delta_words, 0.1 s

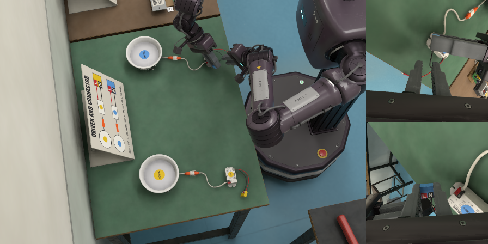R 87 1689 867, 53 71 -47, -53 71 47, 19. L 132 1679 881, -52 76 38, -62 -65 44, 14. Base. Camera 1735, -2 93 35, 100 2 0

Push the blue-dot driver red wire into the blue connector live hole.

R left 4 up 2 tipaway 0 close 19 L right 3 down 2 away 7 tipnear 4 ccw 9 tipright 6 B500500500
